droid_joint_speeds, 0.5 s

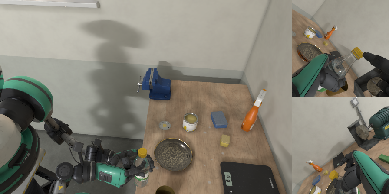R joints 64 36 -67 132 2 -78 146, 490 38 256, 55 78 -29, 82 -57 2, 28, tips 15 17 124, 15 76 126, 6 44 75, -10 40 66, -22 39 59. L joints 5 13 -31 125 -39 -47 133, 520 48 156, 76 -64 -8, -64 -77 2, 25, tips 15 -32 122, 21 -77 124, 4 -69 124, -12 -75 121, -28 -99 105. Torso joints 281. Camera 568 -348 888, -9 74 -67, 99 12 0

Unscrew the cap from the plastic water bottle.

[0.01, -0.25, -0.06, -0.26, -0.09, 0.01, -0.01, 0.70, 0.000, 0.000, 0.000, 0.000, 0.000, 0.000, 0.000, 0.000, 0.000, 0.000, 0.000, 0.000, 0.000, 0.000, 0.000, 0.00, 0.00, 0.00, 0.00, 0.00, 0.00, 0.00, 0.89, 0.000, 0.000, 0.000, 0.000, 0.000, 0.000, 0.000, 0.000, 0.000, 0.000, 0.000, 0.000, 0.000, 0.000, 0.000, 0.000]
